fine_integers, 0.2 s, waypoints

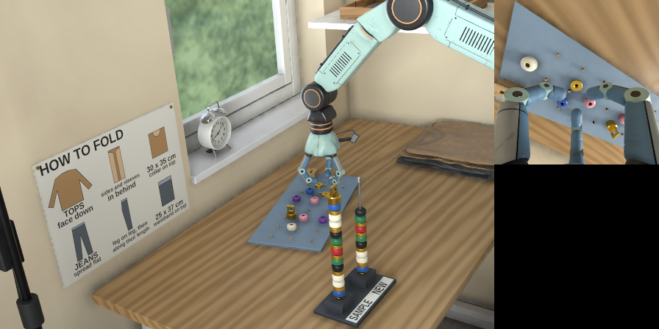R 569 10 52, -1 0 -100, -25 97 0, 34, tips 0 -25 132, 21 12 133, -22 13 133. Base. Camera -259 1373 817, 57 -72 -40, -80 -59 -10
56870,1048,5196,3976,-31105,-67,3392,0,-2543,13236,2141,1197,13279,-2155,1252,13262,0,0,0

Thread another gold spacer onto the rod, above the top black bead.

56868,1060,4758,3973,-31113,-61,3432,0,-2536,13236,2130,1198,13287,-2212,1197,13221,-8,13,-1
